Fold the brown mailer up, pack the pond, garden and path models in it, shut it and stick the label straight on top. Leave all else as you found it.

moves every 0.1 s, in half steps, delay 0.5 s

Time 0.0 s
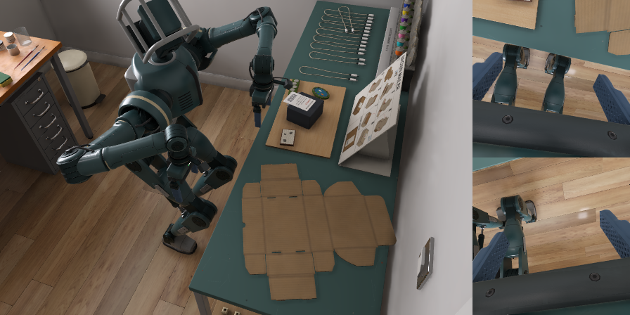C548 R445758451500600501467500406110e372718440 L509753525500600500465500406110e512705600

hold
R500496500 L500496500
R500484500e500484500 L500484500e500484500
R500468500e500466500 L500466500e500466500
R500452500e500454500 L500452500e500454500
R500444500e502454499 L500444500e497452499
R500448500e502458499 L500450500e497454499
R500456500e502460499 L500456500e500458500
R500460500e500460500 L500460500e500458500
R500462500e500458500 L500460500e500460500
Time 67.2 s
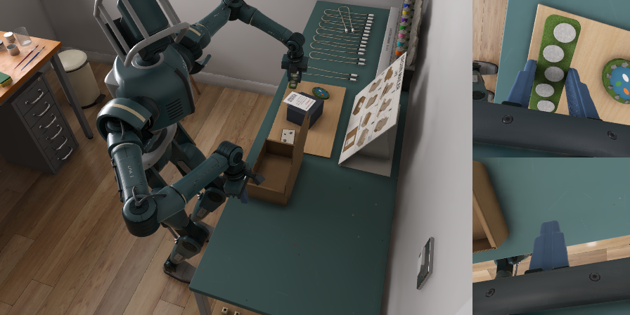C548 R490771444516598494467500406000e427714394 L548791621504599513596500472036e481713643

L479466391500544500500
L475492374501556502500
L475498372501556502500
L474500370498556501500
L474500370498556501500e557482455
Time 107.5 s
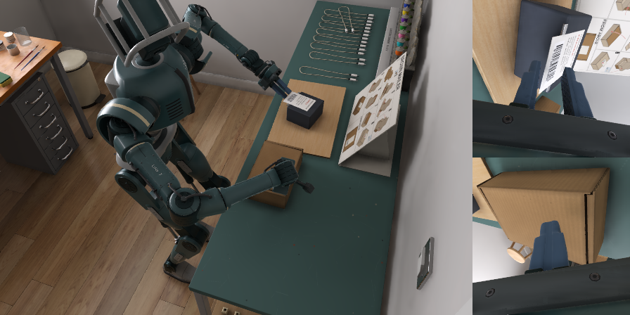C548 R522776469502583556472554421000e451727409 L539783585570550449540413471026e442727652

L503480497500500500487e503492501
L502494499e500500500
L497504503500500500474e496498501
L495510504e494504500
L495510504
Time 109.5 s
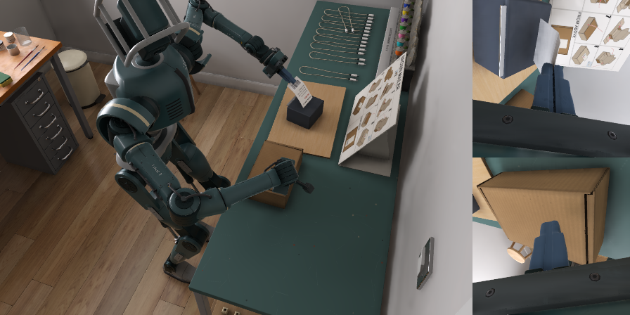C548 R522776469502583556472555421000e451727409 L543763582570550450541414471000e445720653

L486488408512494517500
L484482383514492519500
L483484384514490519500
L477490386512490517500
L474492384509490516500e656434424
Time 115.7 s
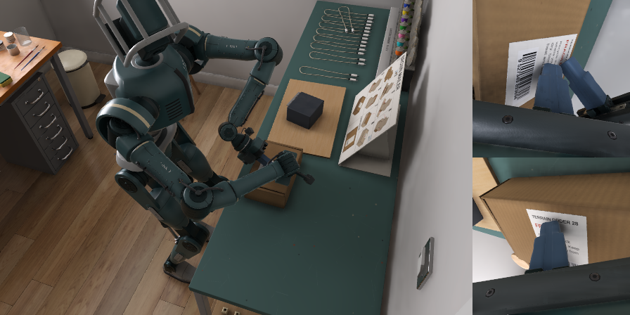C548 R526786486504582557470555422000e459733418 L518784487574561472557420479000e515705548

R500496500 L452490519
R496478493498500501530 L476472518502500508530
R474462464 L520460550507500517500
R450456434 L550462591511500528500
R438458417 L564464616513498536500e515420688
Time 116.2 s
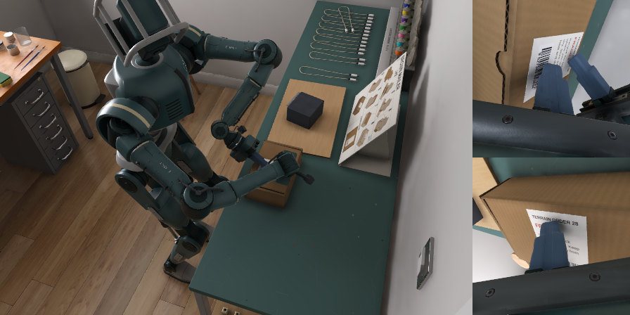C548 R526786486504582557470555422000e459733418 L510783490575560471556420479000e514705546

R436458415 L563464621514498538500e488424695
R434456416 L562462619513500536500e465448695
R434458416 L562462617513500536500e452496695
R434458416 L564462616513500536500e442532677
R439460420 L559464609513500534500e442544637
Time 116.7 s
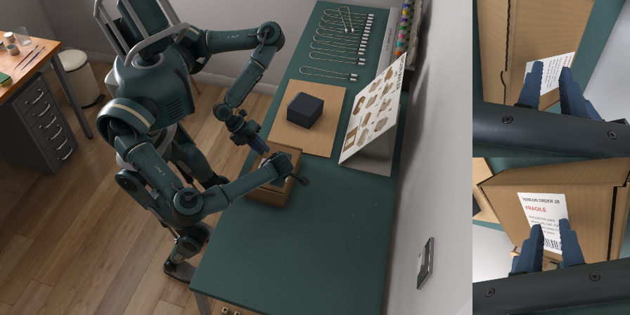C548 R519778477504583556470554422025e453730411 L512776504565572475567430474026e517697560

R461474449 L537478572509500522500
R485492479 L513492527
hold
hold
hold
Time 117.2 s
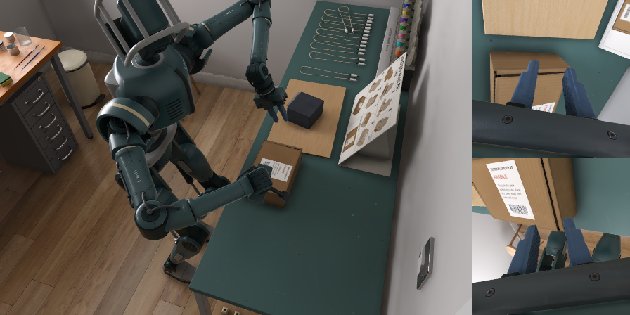C548 R502767455504583556470554422030e432724397 L529766535538591485585459468030e508689610

R501500502
hold
hold
hold
hold
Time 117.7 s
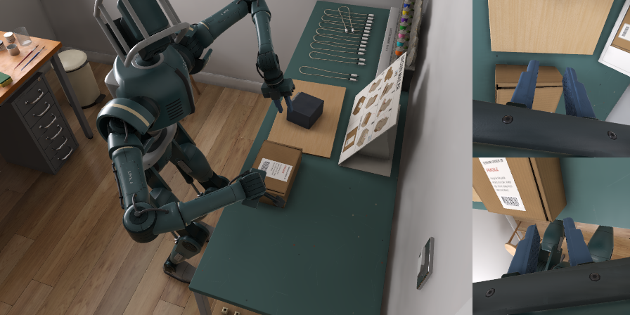C548 R499765451503583556470554422030e426722395 L531764541532594487588466466030e504693619

hold
hold
hold
hold
hold
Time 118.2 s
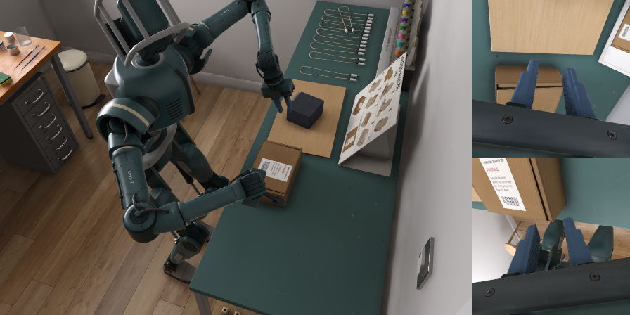C548 R499765451503583556470554422030e426722395 L531764541532594487588466466030e504693619

hold
hold
hold
hold
hold
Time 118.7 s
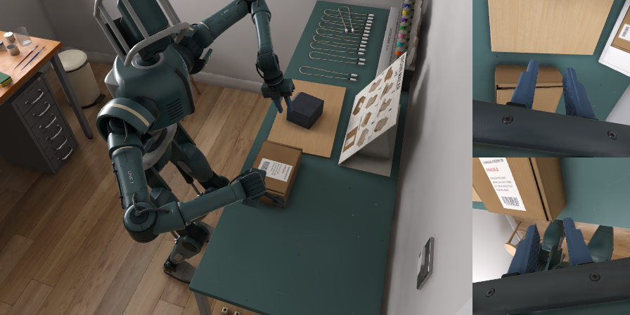C548 R499765451503583556470554422030e426722395 L531764541532594487588466466030e504693619

done
